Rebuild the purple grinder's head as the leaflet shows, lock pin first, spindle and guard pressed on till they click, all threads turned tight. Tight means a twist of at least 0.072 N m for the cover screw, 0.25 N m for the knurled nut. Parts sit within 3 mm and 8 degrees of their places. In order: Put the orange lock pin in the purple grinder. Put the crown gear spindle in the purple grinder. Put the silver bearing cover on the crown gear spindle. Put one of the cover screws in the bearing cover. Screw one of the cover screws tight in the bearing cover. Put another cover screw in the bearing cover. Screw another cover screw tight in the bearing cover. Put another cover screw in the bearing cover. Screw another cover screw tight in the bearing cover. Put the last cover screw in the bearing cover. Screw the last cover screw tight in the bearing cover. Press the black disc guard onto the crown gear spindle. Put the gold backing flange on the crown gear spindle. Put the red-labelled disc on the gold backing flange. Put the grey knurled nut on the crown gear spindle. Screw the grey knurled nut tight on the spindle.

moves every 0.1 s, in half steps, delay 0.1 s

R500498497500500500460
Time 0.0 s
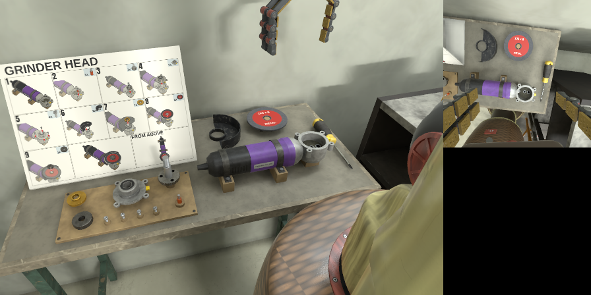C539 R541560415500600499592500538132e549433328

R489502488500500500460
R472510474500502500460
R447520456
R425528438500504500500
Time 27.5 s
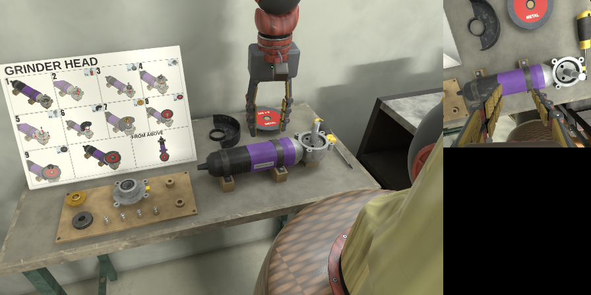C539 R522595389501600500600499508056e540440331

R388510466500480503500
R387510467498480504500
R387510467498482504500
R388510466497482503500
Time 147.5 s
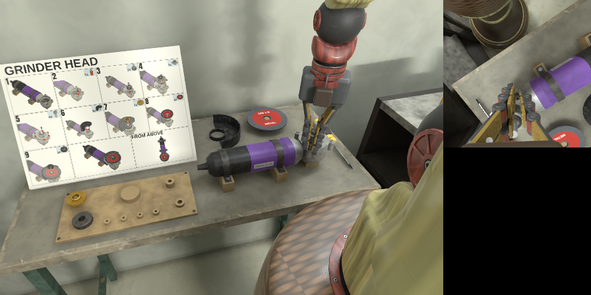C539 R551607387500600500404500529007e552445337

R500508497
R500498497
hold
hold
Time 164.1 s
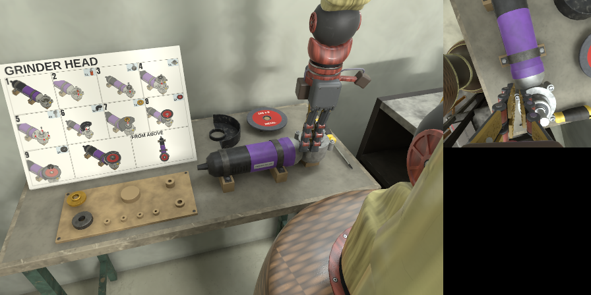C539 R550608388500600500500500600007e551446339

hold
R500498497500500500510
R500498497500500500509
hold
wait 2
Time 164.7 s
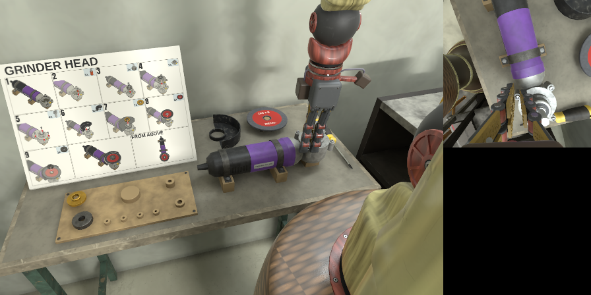C539 R550608388500600500500500600013e551446339

hold
R500486500
R501466499
R494442505500498500540
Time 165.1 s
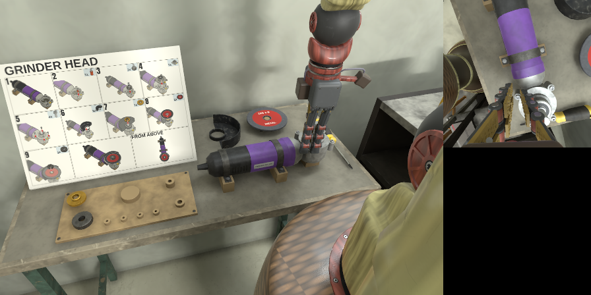C539 R550607388500600500500500600016e551446339

R479424513500498500540
R455434530500496500540
R428464549500492500540
R409494560499492501540
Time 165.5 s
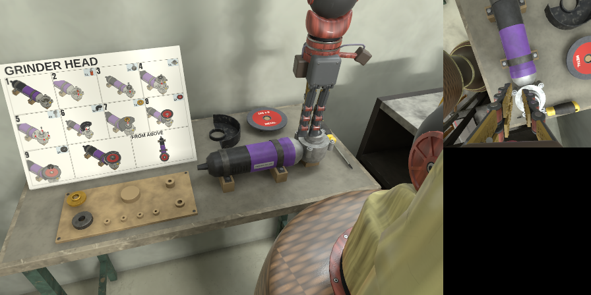C539 R546595391500600500499500600021e550440331

R404508567499492501533
R405510564500492503500
R408510562501490501500
R408508562501490501500
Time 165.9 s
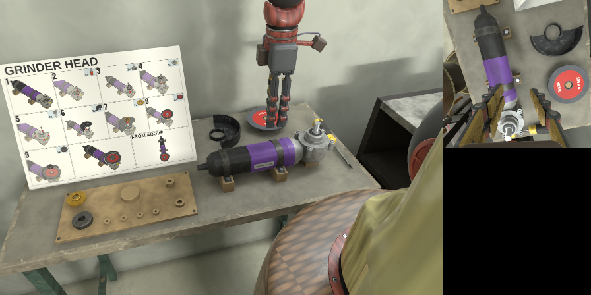C539 R528596404501600499493501600055e542445340

R406510563501492501500
R406516563503492503500
R408526562503492503500
R419542554501492501500
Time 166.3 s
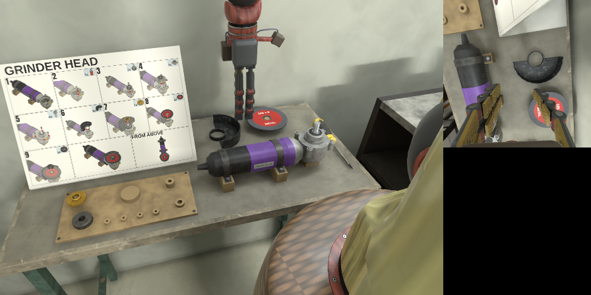C539 R509598417501600499487501599062e532452350

R437562543501492501500
R459570529501492501500
R481562515
R496542504
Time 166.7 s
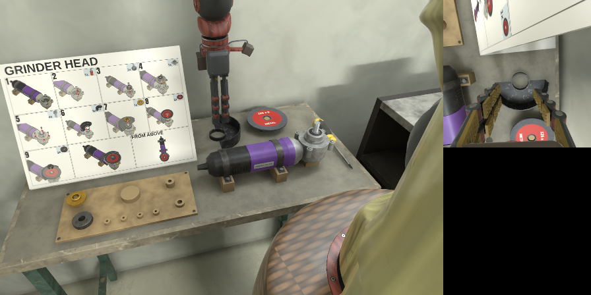C539 R495610427501600499482501598062e523463361

R503518500503498503500
hold
hold
hold
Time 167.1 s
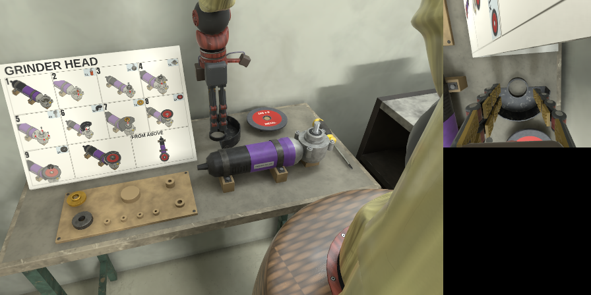C539 R494615428500600500480500598062e522466363

hold
hold
hold
R504496499
hold
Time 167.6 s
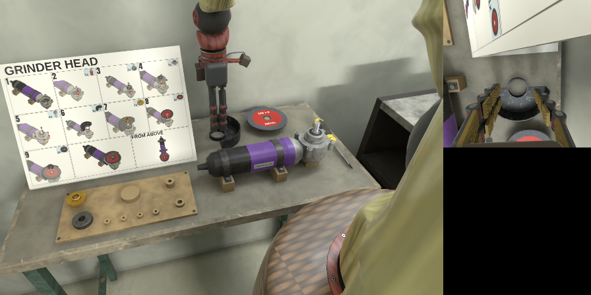C539 R494615428500600500480500598062e522467363

hold
hold
R504512499
R506526500
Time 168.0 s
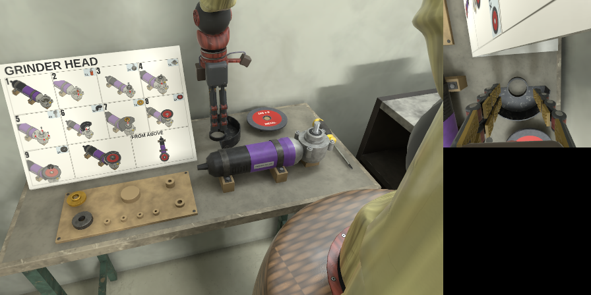C539 R495615428500600500480500598062e522467363

R507540499
R503540500500498500500
R501536499
R501526499
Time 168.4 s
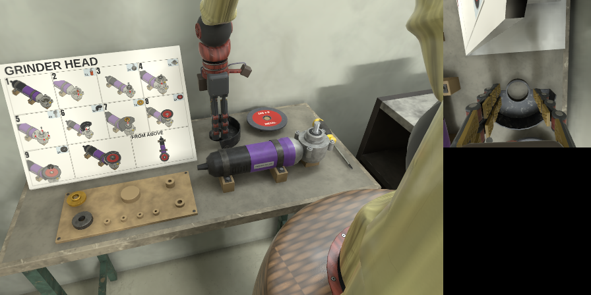C539 R495624428500600500479500598062e521471366

R503512497
hold
hold
R501498499500500500460
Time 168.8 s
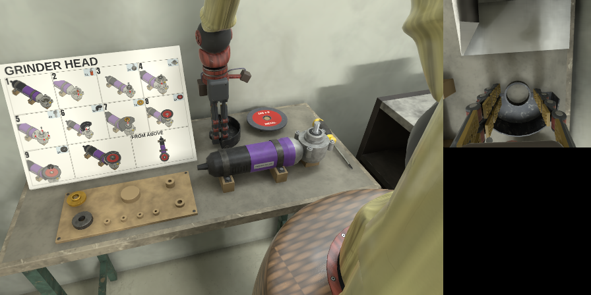C539 R495626428500600500479500598062e520474368

R501498499500500500460
R501498499500500500460
hold
R503496500499500501460
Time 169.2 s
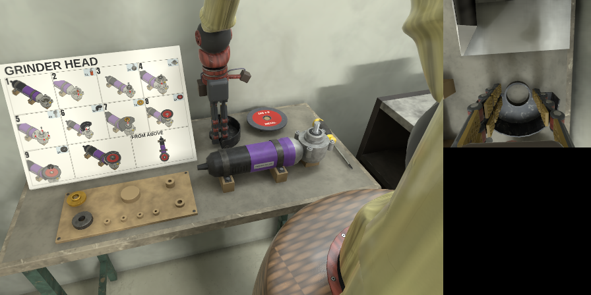C539 R495627428500600500479500598055e520474368

R504496499499500501460
R504496499500500500490
R501496499500500500490
R501496499500500500490
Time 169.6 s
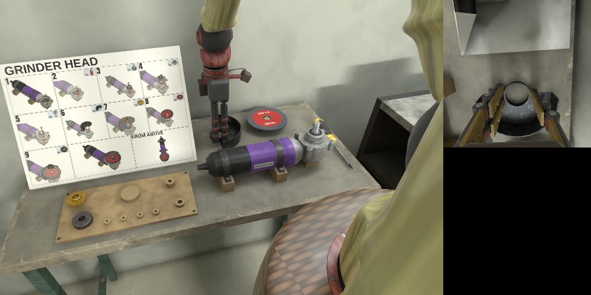C539 R495627428500600500479500598049e520474368

hold
hold
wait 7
R511480501500514500500
R524460503500528500500
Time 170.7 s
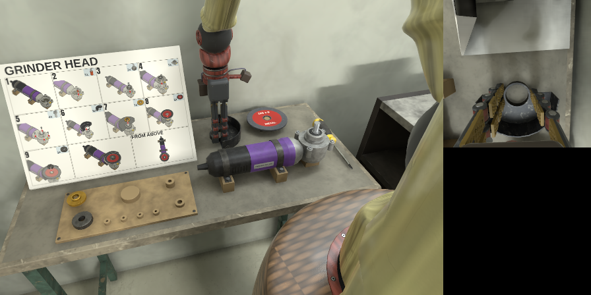C539 R495627428500600500479500598049e520474368

R536444508501548501500
R545442508500564500500
R546442509500572500500
R546444507499574499500
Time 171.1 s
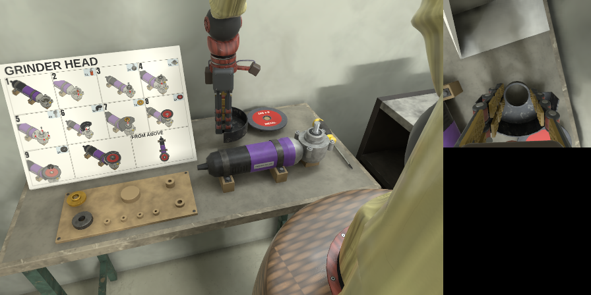C539 R501618429499600500509500600049e525468365

R548444505499574499500
R549446504499574499500
R550446501500574500500
R548446500500574500500
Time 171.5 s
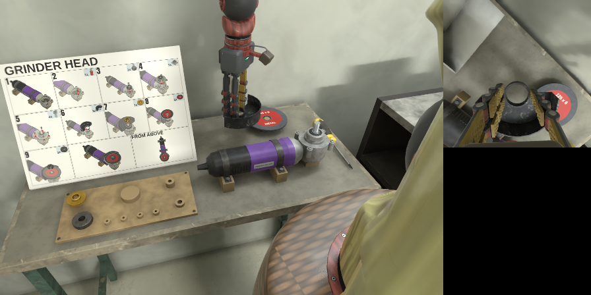C539 R510608430500600500557500582049e531461361

R551448497500574500500
R553450493499574499500
R555454486499574499500
R555460477499574499500
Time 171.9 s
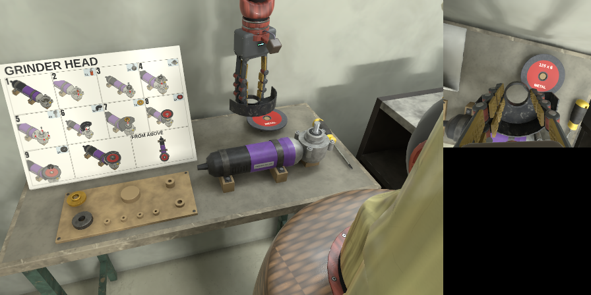C539 R520598430499600500590500543049e538454356

R553470466500574500500
R550482457499574501500
R548490449497574500500
R547494447497574500500
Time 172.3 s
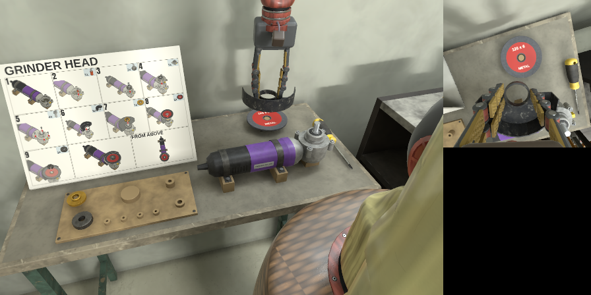C539 R531592424499600501600501492049e543449349

R545496446499572499500
R545498446499572499500
R545496446500574500500
R545496446499574501500
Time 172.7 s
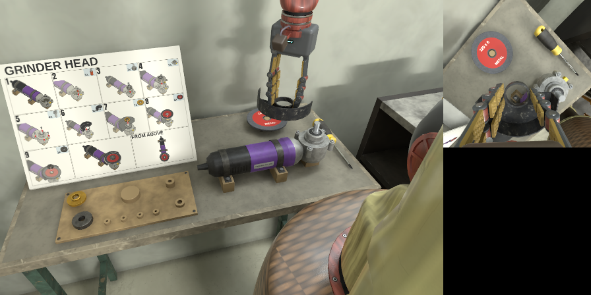C539 R540592413500600500583500445049e547445343

R545496446499574501500
R545498446497572500500
R541498450499562499500
R535500458499548499500
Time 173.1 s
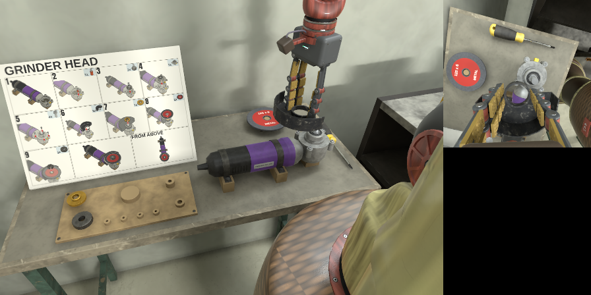C539 R549592403499600500545501411049e551442336

R520498474499526499500
hold
hold
hold
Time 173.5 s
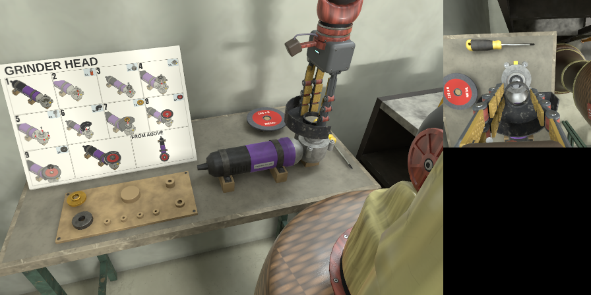C539 R553593397500600500524500403049e553440333

hold
hold
hold
R499496496
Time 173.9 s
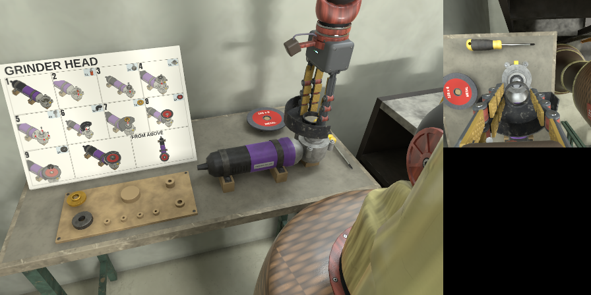C539 R553593397500600500524500403049e553440333

R499496496
hold
hold
R508504500501502501500
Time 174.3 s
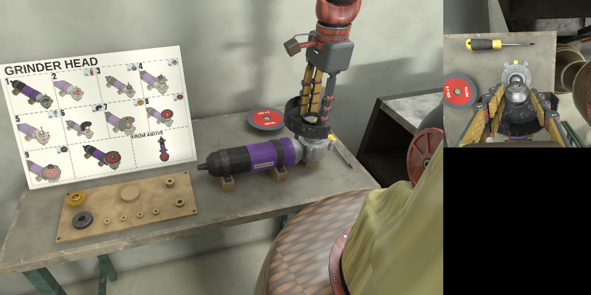C539 R553593397500600500524500403049e553440333

R518514502
R521524503500504500500
R515528502500502500500
R508528500
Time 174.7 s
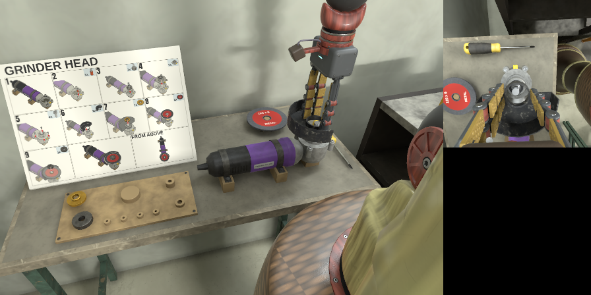C539 R556597397500600500522500403049e554442335

R503522500
R500510497
hold
hold
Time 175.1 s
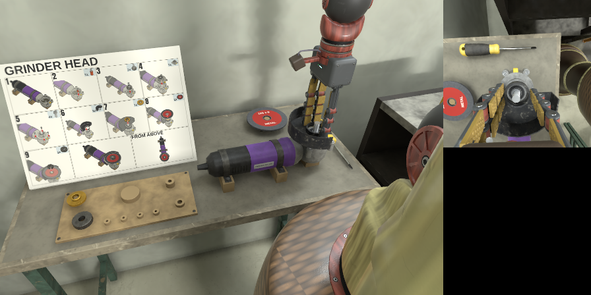C539 R557601398500600500523500403049e555445339

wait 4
R499496499
hold
hold
R500496500
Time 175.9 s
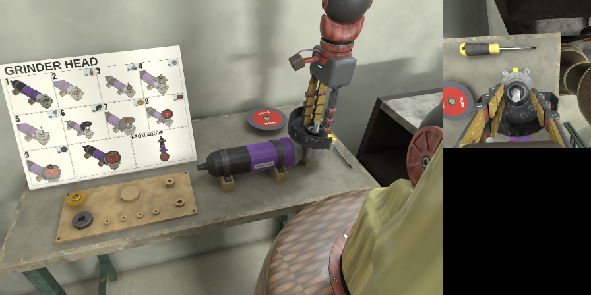C539 R556601398500600500523500403049e555445339

hold
hold
R500498497
R500502497
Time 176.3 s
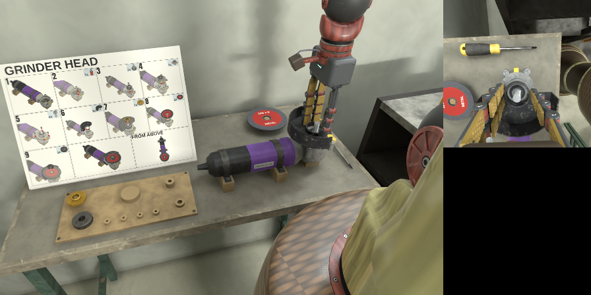C539 R556601398500600500523500403049e555445339

R500506497
R500506497
R500506497
R499506499
